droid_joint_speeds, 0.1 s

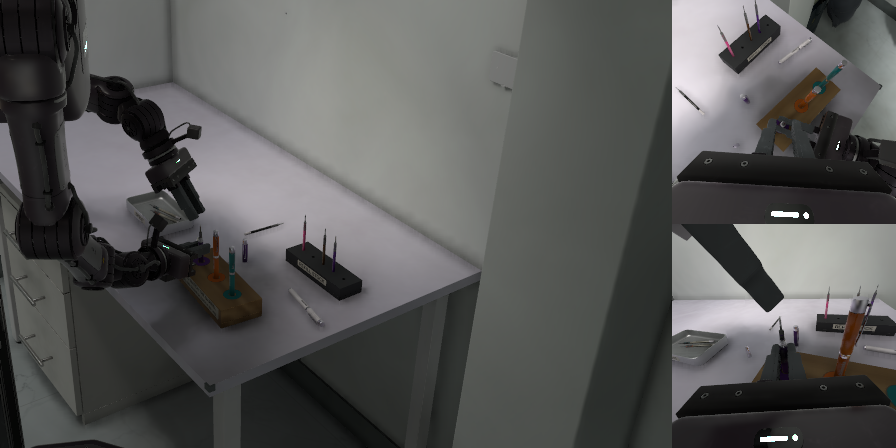R joints 1 2 -80 53 39 19 -156, 324 163 75, 72 66 -21, 68 -74 0, 9. L joints -42 26 -4 123 -27 -40 22, 314 172 157, 45 -29 -84, -49 -87 4, 22. Torso joints 900. Base. Camera 204 -1386 998, 22 85 -48, 97 -22 6

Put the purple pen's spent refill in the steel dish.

[0.00, 0.00, 0.00, 0.00, 0.00, 0.00, 0.00, 1.00, 0.24, -0.04, -0.28, -0.33, 0.24, -0.02, -0.38, 0.80, 0.000, 0.000, 0.000, 0.00]
